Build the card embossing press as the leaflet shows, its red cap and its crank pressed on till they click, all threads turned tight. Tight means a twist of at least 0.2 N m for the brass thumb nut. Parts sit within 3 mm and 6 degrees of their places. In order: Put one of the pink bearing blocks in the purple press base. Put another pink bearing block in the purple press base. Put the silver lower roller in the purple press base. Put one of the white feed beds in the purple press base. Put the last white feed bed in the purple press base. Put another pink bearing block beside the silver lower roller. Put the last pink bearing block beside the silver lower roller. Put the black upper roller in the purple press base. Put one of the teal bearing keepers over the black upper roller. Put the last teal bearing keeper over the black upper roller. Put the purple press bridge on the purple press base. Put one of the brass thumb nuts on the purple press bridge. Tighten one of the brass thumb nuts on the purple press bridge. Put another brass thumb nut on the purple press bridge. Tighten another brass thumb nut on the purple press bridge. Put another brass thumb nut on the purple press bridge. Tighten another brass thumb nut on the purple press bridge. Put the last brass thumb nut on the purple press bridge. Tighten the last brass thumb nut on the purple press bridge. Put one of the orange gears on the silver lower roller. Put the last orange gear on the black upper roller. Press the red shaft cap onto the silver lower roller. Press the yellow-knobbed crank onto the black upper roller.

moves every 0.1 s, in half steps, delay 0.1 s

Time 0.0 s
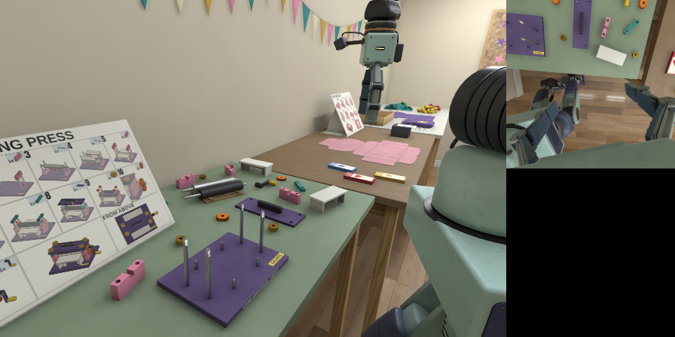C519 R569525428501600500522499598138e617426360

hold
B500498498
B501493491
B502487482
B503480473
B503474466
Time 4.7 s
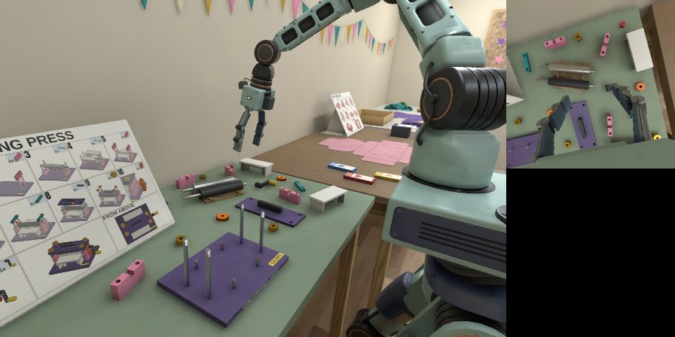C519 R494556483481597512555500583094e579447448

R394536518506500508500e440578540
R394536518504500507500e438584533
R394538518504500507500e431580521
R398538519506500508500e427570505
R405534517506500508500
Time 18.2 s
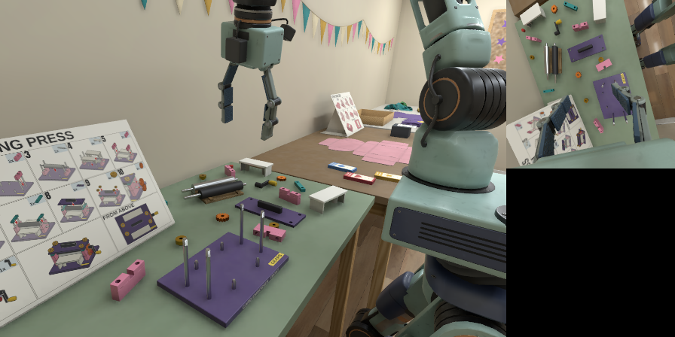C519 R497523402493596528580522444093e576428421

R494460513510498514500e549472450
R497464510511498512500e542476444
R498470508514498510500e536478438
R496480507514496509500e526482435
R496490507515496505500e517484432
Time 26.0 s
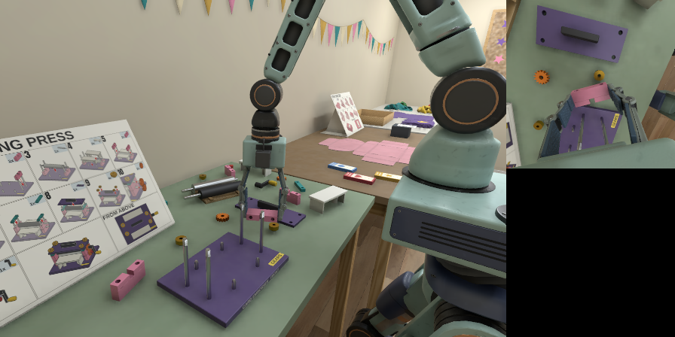C519 R507581415501600500600499498075e548434406

R473484506500462500500
R473484506499462502500
R473486506499462502500
R473488506500462500500
R471488506500462500500
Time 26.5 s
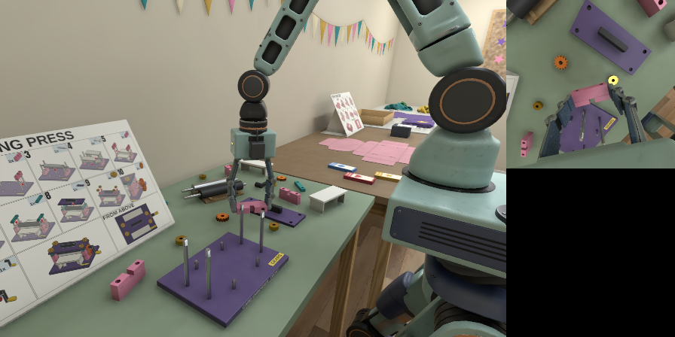C519 R501577417500600500596500530075e549434409

R471490506500462500500
R470492508502462501500
R470494508502462501500
R470496508500462500500
R469500507499462502500
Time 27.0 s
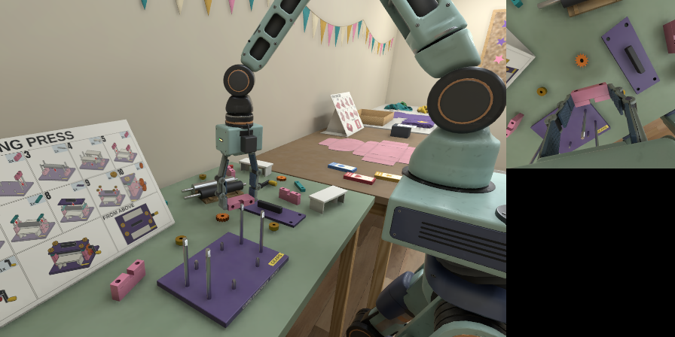C519 R493575419500600501579499561075e548436412

R470500510499462502500
R470500508500462500500
R470502508500462500500e488520526
R469506507500462500500e488522526
R470508508500462500500e487524521
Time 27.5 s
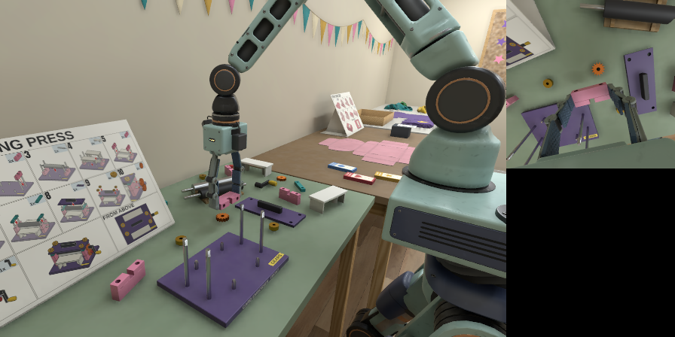C519 R484576421500600500549500587075e544442420

R471510506500462500500e486524519
R471512506501462502500e485522521
R472512508501464502500e486522519
R474514509500462500500
R475514507500462500500
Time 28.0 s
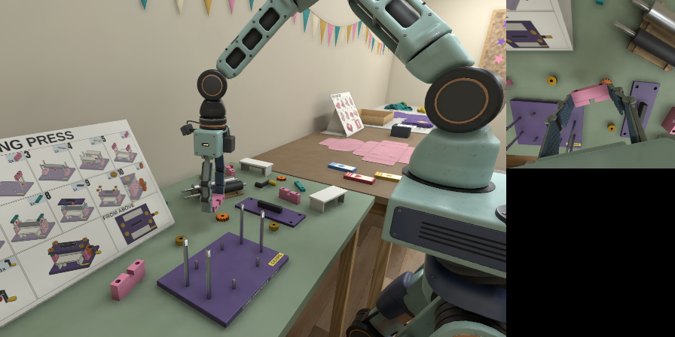C519 R477579423500600501519499598075e541447424

R473516506499462502500
R475516507502462501500
R477520506502462501500
R478520504499464502500
R482518505499468502500
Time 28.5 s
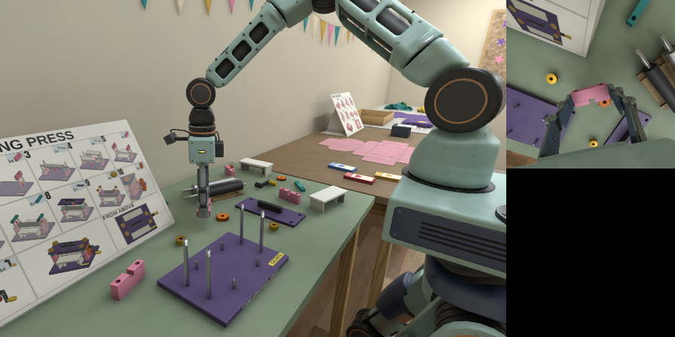C519 R470584425500600501482499598075e537455429

R488518505500474500500
R493514502500482500500
R498512499500488500500
R499518502
R500530500
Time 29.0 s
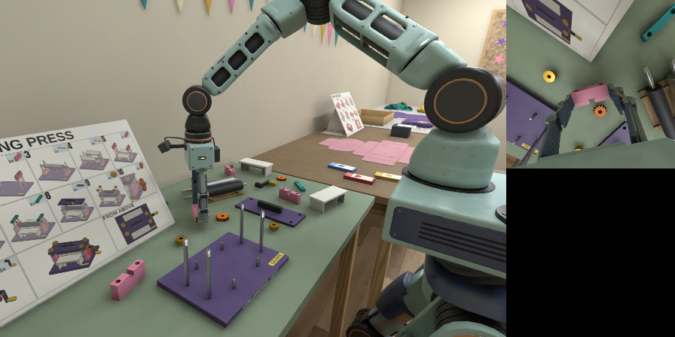C519 R468588426499600500464500593075e535460431

R500532500
R498522499
R500510500
hold
hold
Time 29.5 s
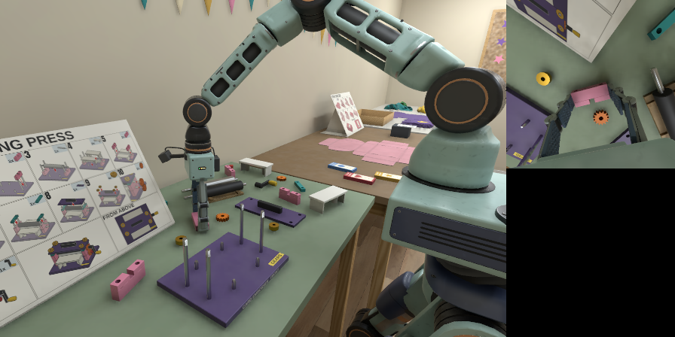C519 R468594426499600500464500593075e532463432

R500500500500500500519
hold
hold
hold
hold
hold
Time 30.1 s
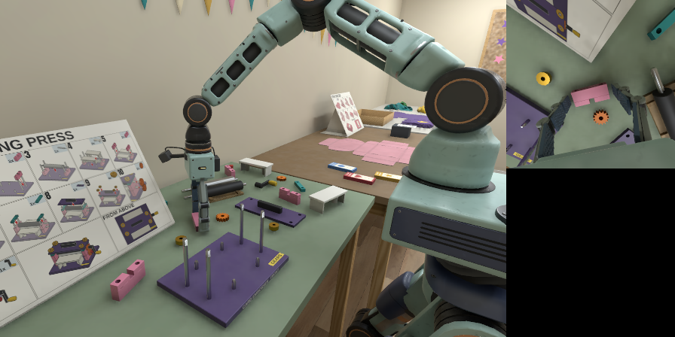C519 R468594426499600500464500593094e532463432

R500486500
R500468500
R500442500499500504500
R500422500496500511500e550452509
R501412498491500522500e572442518
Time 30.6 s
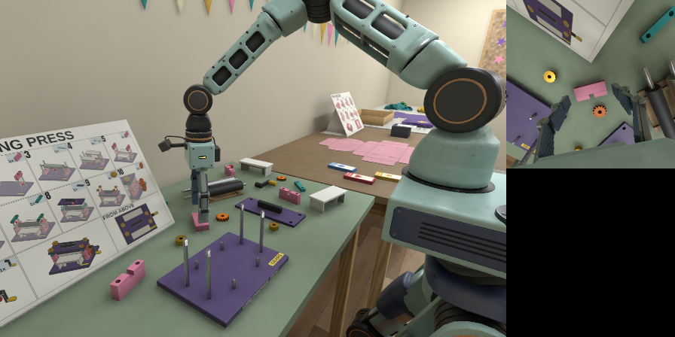C519 R467585426497600500464499593094e535459431

R502412499487498529500
R508414502485498535500
R515422505485500535500
R524444510486500533500
R524474511486500531500
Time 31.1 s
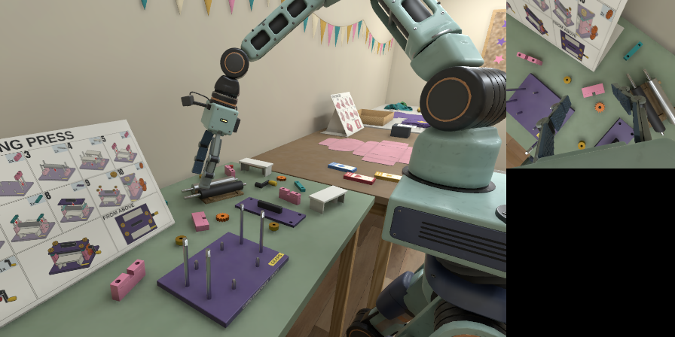C519 R470562426468594489464499593094e559443436

R508524507484500531500
R493566502484500533500
R488584498485500535500
R490578497488500532500
R496558499490500524500
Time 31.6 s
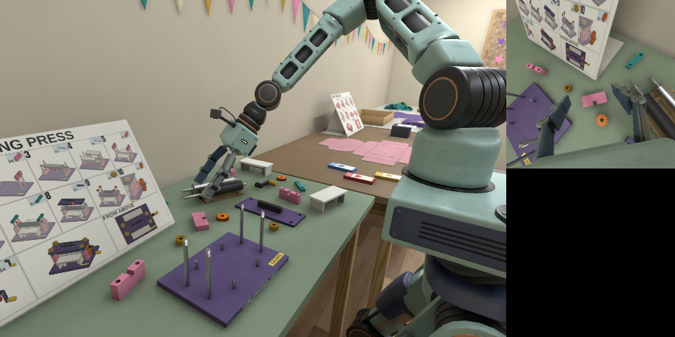C519 R470573427441578478464500593094e572453452

R498538499493500515500
R500518500498500508500
R500506500499500502500
hold
hold
